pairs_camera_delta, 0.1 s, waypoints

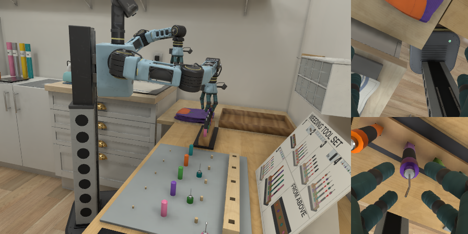R 167 -47 1282, -7 95 29, 27 30 -92, 30, tips 19 -23 131, 19 23 131, -19 22 130, -19 -22 131. L 4 -285 1493, -7 95 29, 21 30 -93, 112, tips 19 66 131, 19 -66 131, -19 -66 131, -19 66 131. Base. Camera 466, 6 -95 -29

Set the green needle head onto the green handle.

R: position x=+1 y=-9 z=-3 rotation rx=+0.1 ry=-0.8 rz=-0.2 grip=+1 thumb thumb_x=-1 thumb_y=+0 thumb_z=+0 index index_x=+0 index_y=+0 index_z=+0 middle middle_x=+0 middle_y=+1 middle_z=+0 ring ring_x=+0 ring_y=+0 ring_z=+0 | L: position x=+0 y=+0 z=+0 rotation rx=+0.0 ry=+0.0 rz=+0.0 | base forward=+0 left=+0 turn_left=+0.0
